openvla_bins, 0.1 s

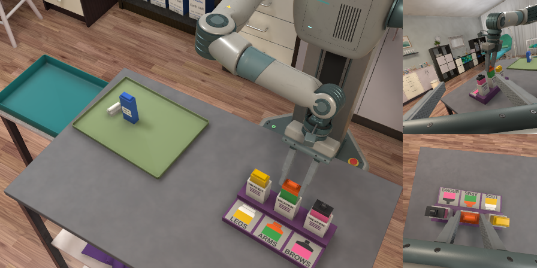R 239 134 1260, -20 81 55, -82 -45 36, 46. L 571 99 1184, -95 28 -12, -29 -67 69, 128. Base. Camera 1243, -1 -62 -78

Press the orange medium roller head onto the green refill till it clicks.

128 130 130 128 128 128 72 128 128 128 128 128 128 255 128 128 128
